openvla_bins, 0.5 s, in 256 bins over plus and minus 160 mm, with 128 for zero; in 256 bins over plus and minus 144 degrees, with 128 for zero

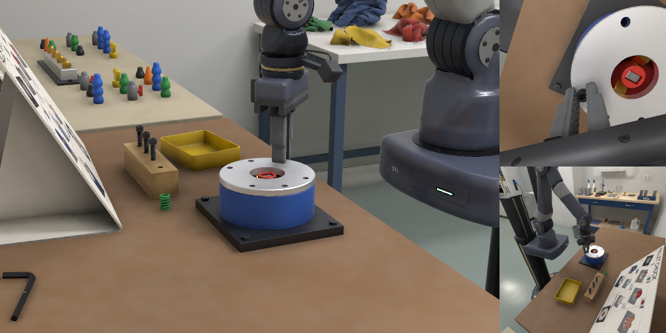R 48 -21 1231, 0 95 32, -37 30 -88, 12. Base. Camera 1329, 0 -95 -33

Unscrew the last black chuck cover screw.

128 128 128 128 127 128 61 128 128 128
